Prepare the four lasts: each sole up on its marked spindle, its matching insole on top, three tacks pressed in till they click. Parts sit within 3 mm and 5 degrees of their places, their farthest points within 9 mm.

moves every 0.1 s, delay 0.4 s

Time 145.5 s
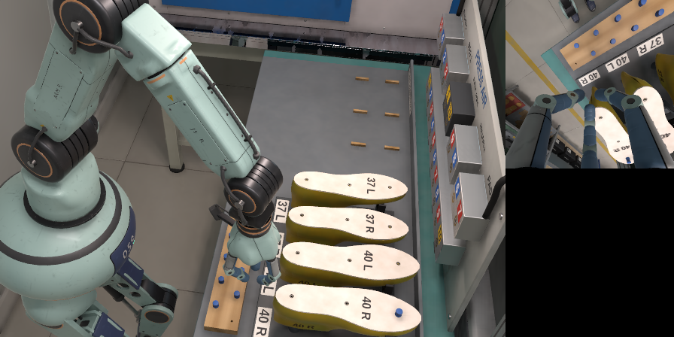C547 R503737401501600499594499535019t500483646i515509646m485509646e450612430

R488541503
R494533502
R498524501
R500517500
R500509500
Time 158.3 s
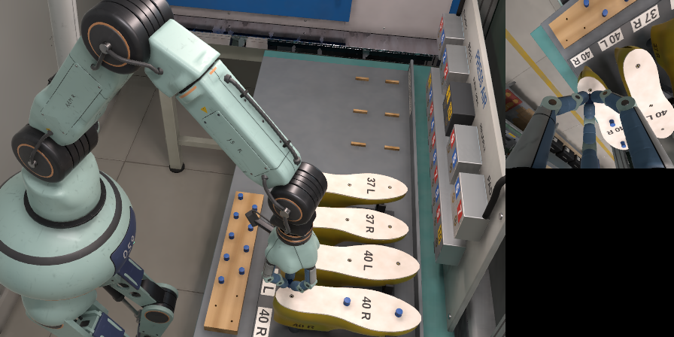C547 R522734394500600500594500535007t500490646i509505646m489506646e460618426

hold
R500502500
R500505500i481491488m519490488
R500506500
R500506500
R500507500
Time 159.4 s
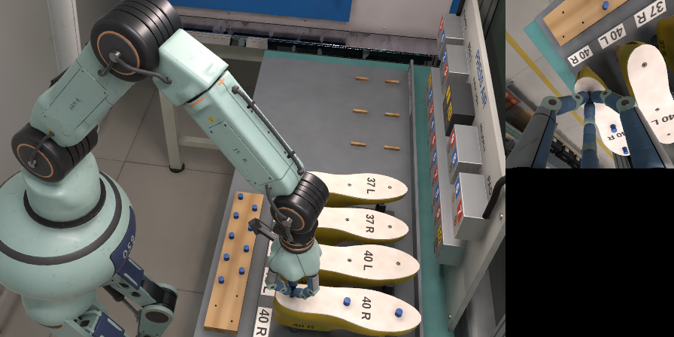C547 R523738393501600500594499535007t500490646i509505646m489506646e464621425

R500501500
R500504500
R500507500499500501500
R500507500
R500506500500500500500
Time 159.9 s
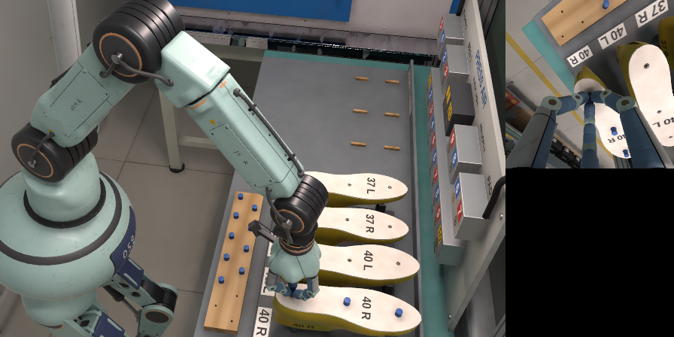C547 R523740393501600500594499535007t500490646i509505646m489506646e464621424

hold
hold
hold
R500502500t500506497i490496495m510495495
R500500500t500501500i499500500m501500500
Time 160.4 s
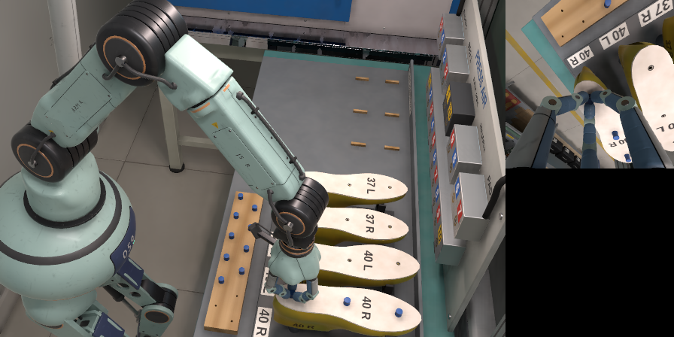C547 R523742393500600499594500535006t500490646i509505646m489506646e465622424

R500500500t500498500i502501500m498501500
Rt500496500i503502500m497502500
Ri503502499
Rm498501500
Rt500498500i503501500m499500500
R500498500t500498500i502501501
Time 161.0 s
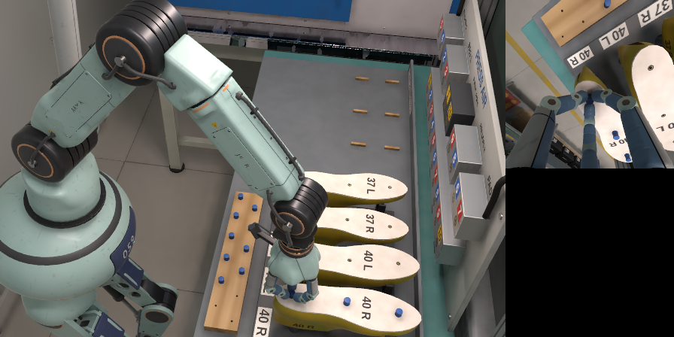C547 R523742393500600499594500535011t500488646i511506647m487507646e465622424

R500491500m500501500
R498484501
R490485508t500499500
R481490517
R472494525
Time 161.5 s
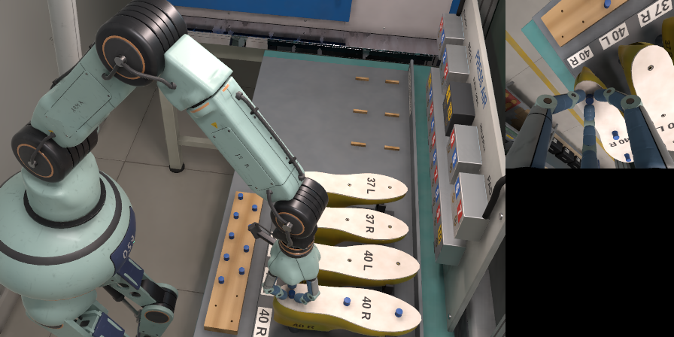C547 R523741393500600499594500535017t500484646i515508646m485508646e465622424

R465498530
R463502531
R463507530
R466517527
R469527523
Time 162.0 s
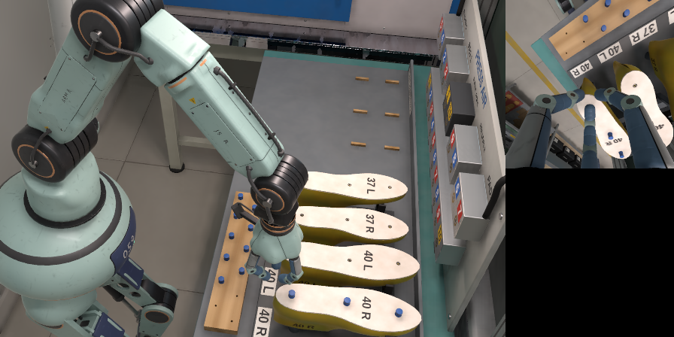C547 R514735402501600499594500535019t500483646i515508647m485509646e457615429

R474536516
R480541510
R484543507
R487541506
R491535504
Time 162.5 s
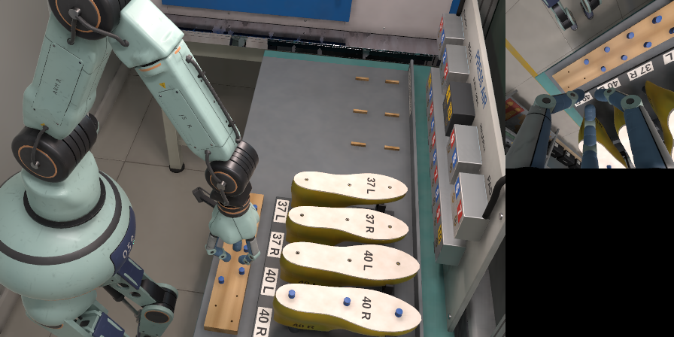C547 R495745417501600499593500535019t500483646i515508647m485509646e449610435

R496528501
R499521500
R500515500
R500508500
R500502500
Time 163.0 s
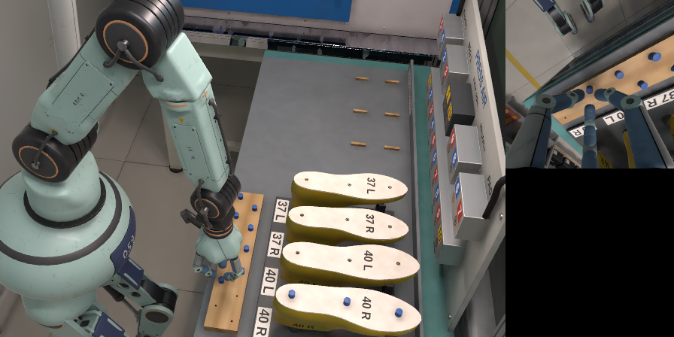C547 R488766420500600499594500535019t500482646i515508647m485509646e464620431

hold
hold
hold
Rt500504500i495498500m504498500
hold
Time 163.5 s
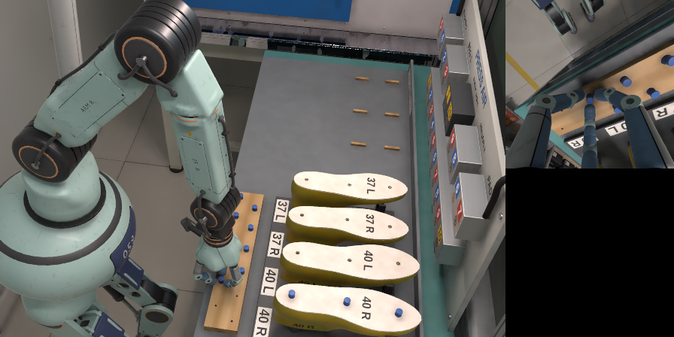C547 R488772420501600499594500535019t500482646i515508647m485509646e470625428

Rt500504501i495497500
Rt500504500i495497499m504497500
Rt500505500i499499499m504497500
Rt500502498i496497497m504498498
Rt500505497i492495495m507496495
Rt500504497i493496496m505497496
Ri494497497
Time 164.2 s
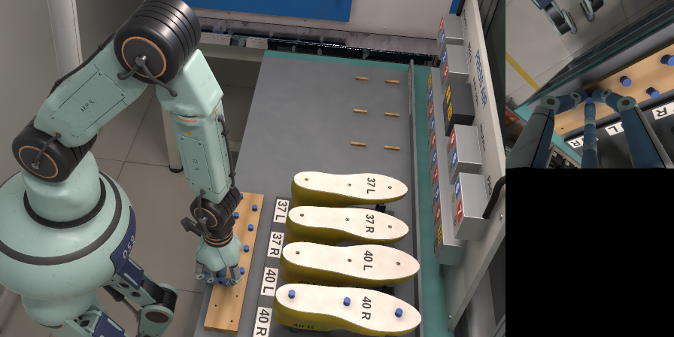C547 R488772420501600499594500535010t500487647i510506647m488507647e470625428

hold
hold
R500490500t500507497i491495495m509495495
R501480500t500509495i488493493m512493493
R504470500i487492493
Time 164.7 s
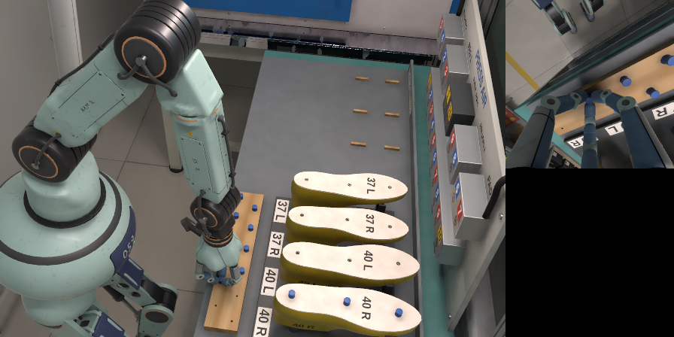C547 R488772420501600499594500535009t500487646i510506646m489507646e470625428

R508464500t500509495m512493493
R512457499t500510495i487492492m513492492
R515453499t500511495i486491491m515491491
R520453498t500513493i484490489m517490489
R525457498i483490489m518490489
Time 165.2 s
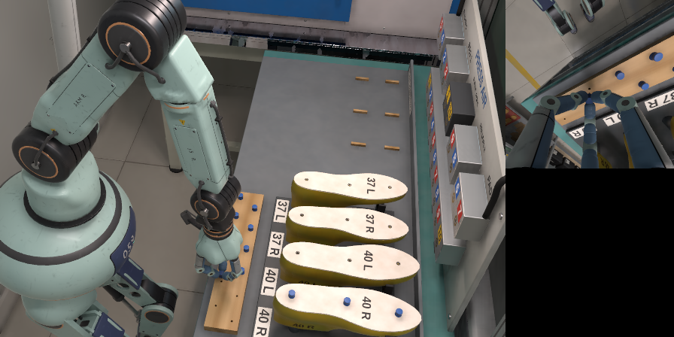C547 R489764420501600499594500535007t500488646i509506646m489507646e463619431

R534465497t500514493
R543475496
R549487496
R552495496
R552500495
